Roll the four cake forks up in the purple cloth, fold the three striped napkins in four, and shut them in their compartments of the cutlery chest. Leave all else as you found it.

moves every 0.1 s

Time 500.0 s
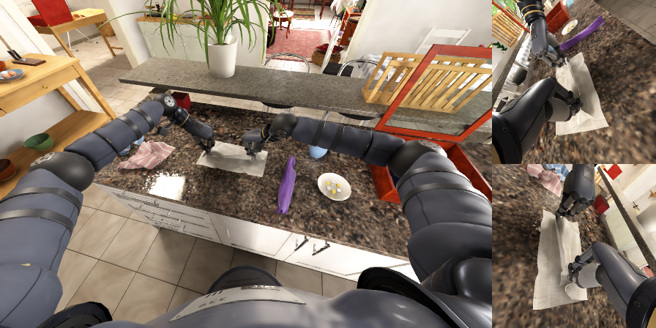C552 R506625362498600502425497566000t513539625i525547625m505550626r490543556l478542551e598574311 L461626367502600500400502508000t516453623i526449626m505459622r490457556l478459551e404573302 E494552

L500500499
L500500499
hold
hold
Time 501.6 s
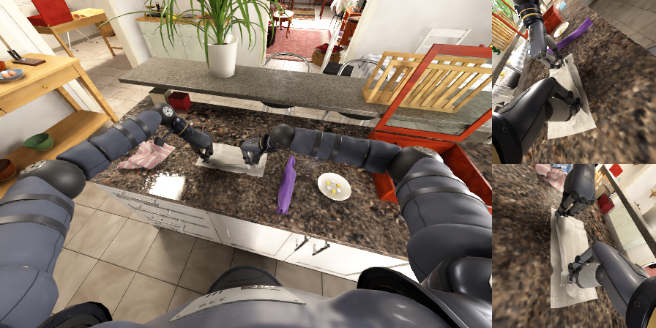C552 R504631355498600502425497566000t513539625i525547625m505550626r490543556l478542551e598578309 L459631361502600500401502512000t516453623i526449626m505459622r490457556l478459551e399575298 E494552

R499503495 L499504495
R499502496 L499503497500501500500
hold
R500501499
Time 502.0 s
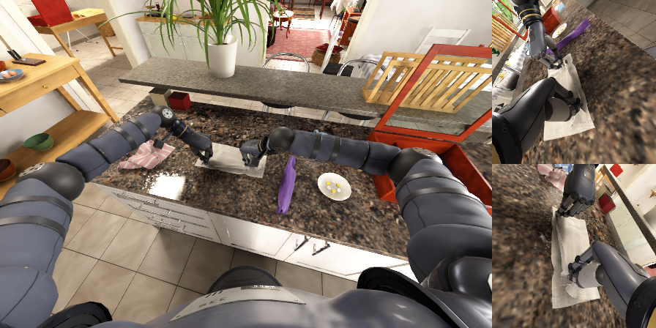C552 R503632354498600502425497566000t513539625i525547625m505550626r490543556l478542551e598579309 L459632360502600500401502513000t516453623i526449626m505459622r490457556l478459551e398576298 E494552

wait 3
Rt503517494r499500500 Lt501490496
Rt503509496i499500500m501499498r499499502l500499501 Lt500498499i497503499m501493502r500501502l500501501
Rt502495499i501513502m502512500r500499503l501498506 Lt499514501i498490501m501484503r500501503l501501503
Rt502484499i501522501m501520499r500498508l501498505 Lt499524501i498481500m501473504r500502508l501502507
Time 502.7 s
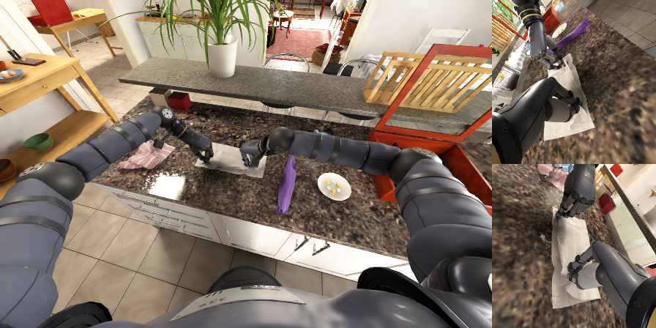C552 R503632354498600502425497566000t515538624i525552626m506555625r490542558l478540554e598579309 L459632360502600500401502513000t516455622i525444627m505455621r490458558l479460553e399576298 E494552

Rt501481500i500522500m501522500r500499505 Lt499527502i499480500m501476504r500502507l500501505
Rt500486500i499516498m500513500l500500502 Lt499521501i498487497m501480502l500501503
Rr500500502l500500502 Lt500508500i499493498m500491500r500501503l500500502
Rt500499500 Lt500501500
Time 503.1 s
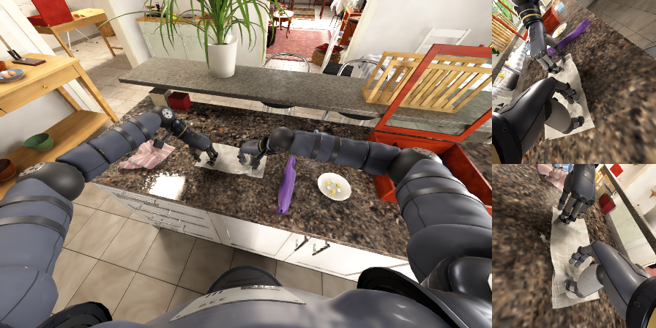C552 R503632354498600502425497566035t515522624i524572625m506572625r490541563l478539557e598579309 L459632360502600500401502513036t515480624i523428625m506429625r490460565l479461558e399576298 E494552

Rr500500502l500500502 Ll500500502
Rr500500502
R501500499l501500502 L499500499l500500501
hold
R501500498 L498500500
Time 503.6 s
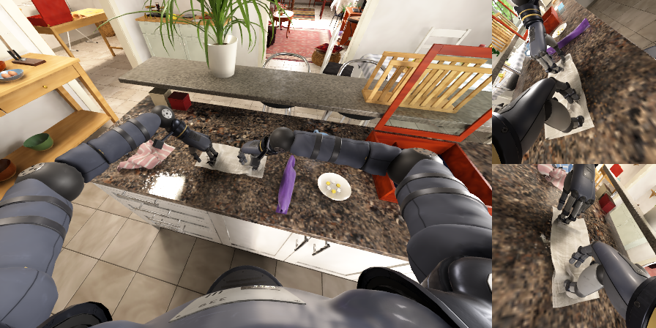C552 R504632354498600502425497566036t515521624i524572625m506572625r490541566l479539560e598579309 L459632360502600500401502513035t515479625i523428625m506428625r490460566l478461559e398576297 E494552

R501500498 L498500501
R502500499 L497500500
R502500499 L498500500
R502500498 L498500500
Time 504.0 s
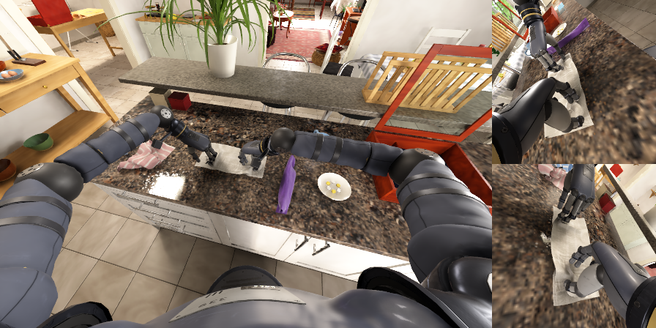C552 R504632353498600502425497566036t515521624i524572625m506572625r490541566l479539560e599579308 L458632360502600500401502513035t515479625i523428625m506428625r490460566l478461559e398576297 E494552

R501500498 L498500500
R501500498 L498500500
R502500498 L498500500
R502500499501500501500 L498500500
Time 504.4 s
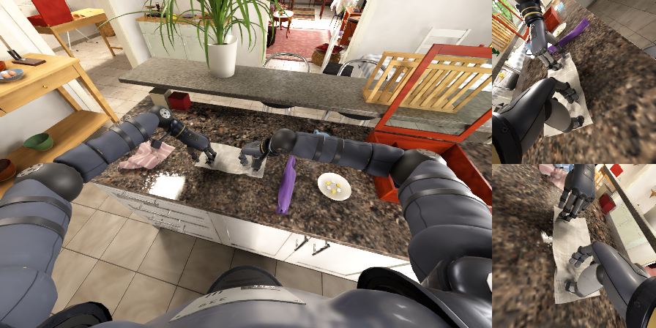C552 R505632352498600502425497566036t515521624i524572625m506572625r490541566l479539560e600579308 L457632360502600500401502513035t515479625i523428625m506428625r490460566l478461559e398576297 E494552

R502500499 L498500500
R502500498 L498500500
R501500498 L497500500
R501500498
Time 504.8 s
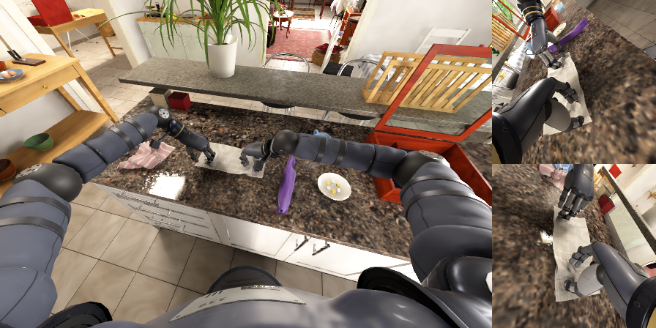C552 R506632352497600503425496566036t515521624i524572625m506572625r490541566l479539560e601579307 L456632360502600500401502513035t515479625i523428625m506428625r490460566l478461559e397576297 E494552

L498500500
R501500499
hold
hold
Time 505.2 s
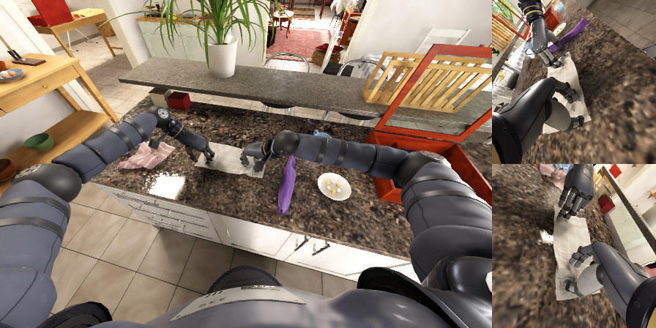C552 R506632351497600502425496566036t515521624i524572625m506572625r490541566l479539560e601579306 L455632360502600500401502513035t515479625i523428625m506428625r490460566l478461559e397576297 E494552

hold
R500497500 L499494501501501501500
R501492499e501493502 L497487501
R502487499500501499500 L495481501
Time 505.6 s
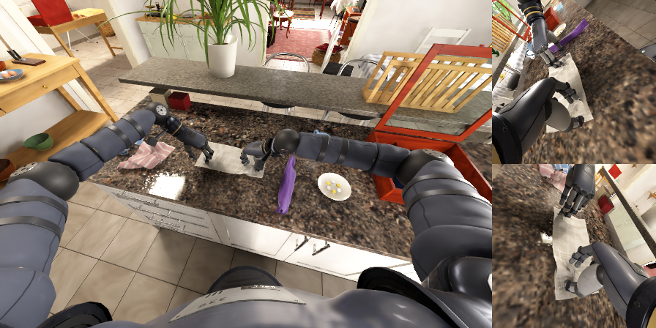C552 R506630351497600503425496566036t515521624i524572625m506572625r490541566l479539560e602578307 L454629360501600500401501514035t515479625i523428625m506428625r490460566l478461559e397575297 E494552

R503484499 L493477501
R502482500499499500500 L489475502
R502482501499497500500 L486478501
R501484504500494500500 L484480500e492487497
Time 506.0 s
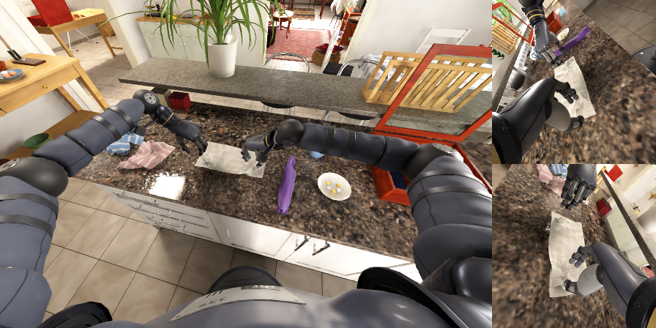C552 R507623351498600502423497564036t515521624i524572625m506572625r490541566l479539560e603574307 L449619361501600501401501514035t515478625i523428625m506428625r490460566l478461559e394571296 E494552

R499487506500491500500 L482481500
R499489507500490500500 L480481500
R498490507500489500500 L480482500
R498491507500489500500 L481481501
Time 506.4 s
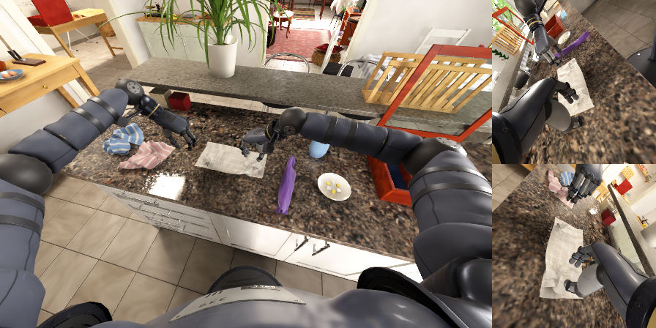C552 R507618354498600501414497551036t515521624i524572625m506572625r490541566l479539560e602570309 L441611361502600501401501514035t515479625i523428625m506428625r490460566l478461559e391567295 E494552

R499491507500490500500 L482482501
R500492506500492500500 L485485500
R500494504500494500500 L489489499
R499497502 L495494500
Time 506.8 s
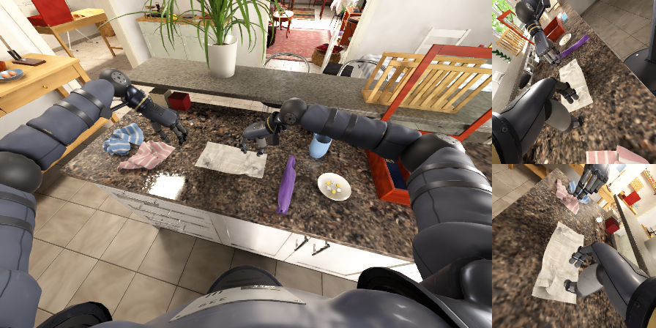C552 R507615357498600501409498542036t515521624i524572625m506572625r490541566l479539560e601569310 L435605361502600501401501514035t515479625i523428625m506428625r490460566l478461559e389564294 E494552

hold
R500500500 L500500500
hold
L501501500
R500502498500499501500 L506504500500500499500
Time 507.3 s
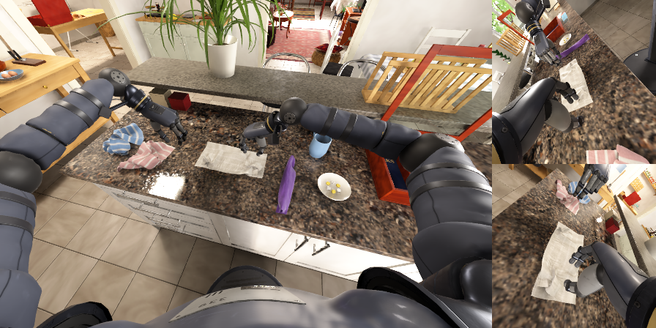C552 R506615357498600501409497542036t515521624i524572625m506572625r490541566l479539560e600569310 L435605362502600500401502514035t515479625i523428625m506428625r490460566l478461559e389564294 E494552

R499505495501499502500 L512509499
R498508493501500502500 L520514499499500498500
R498510491501500503500 L525517499499499497500
R498511491501500503500 L527519499500499497500e507510505
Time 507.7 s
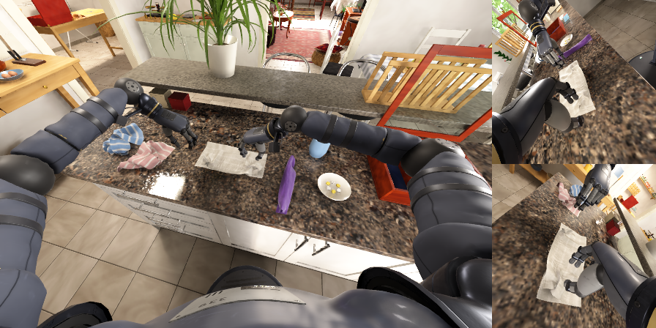C552 R505619354494600503409493541036t515521624i524572625m506572625r490541566l479539560e602571309 L444612361505600499401505513035t515479625i523428625m506428625r490460566l478461559e391567295 E494552

R497511491501500504500 L527519499500500497500e507508504
R497511491502500504500 L528519499499500496500
R498512492502500503500 L528519499499500496500
R499514495 L525521500500500497500
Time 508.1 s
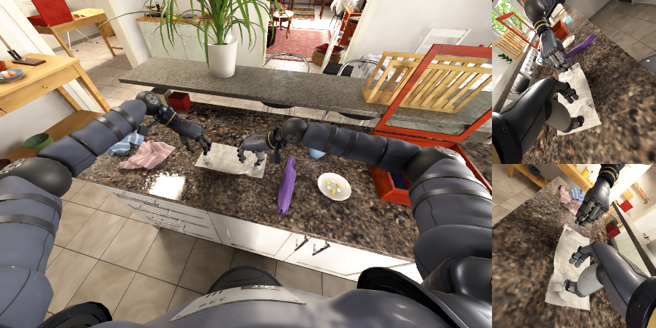C552 R504624350489599505409488541036t515521624i524572625m506572625r490541566l479539560e604575306 L457620361510599498401510513035t515478625i523428625m506428625r490460566l478461559e395572297 E494552

R499514496e500503499 L522523499500500498500
R499511498 L514521499
R499507500 L506516500
R500504499 L501509500
